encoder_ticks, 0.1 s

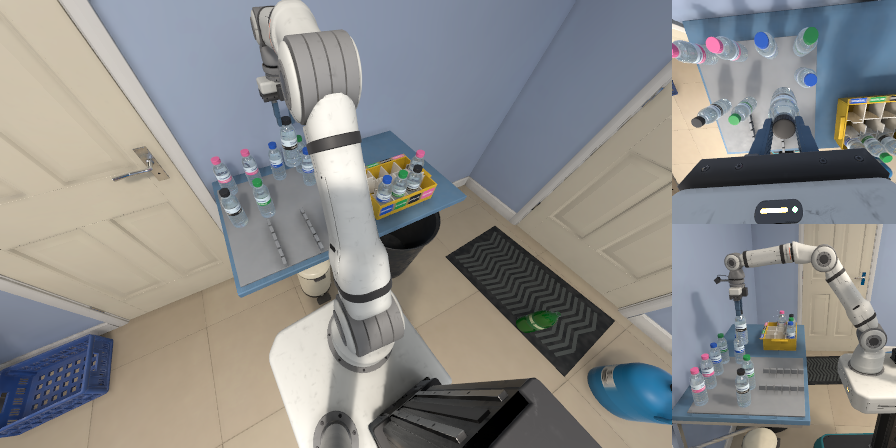R joints 9 29 69 0 81 -6, 657 -95 328, 1 0 -100, -6 -100 0, 30. Torso joints 529. Base. Camera -12 112 692, 52 -30 -80, -50 -86 0
2152,2384,2832,2052,2970,1983,30,529,0,0,2048

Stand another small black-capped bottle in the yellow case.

2213,2359,2872,2050,2955,1923,18,529,0,0,2048
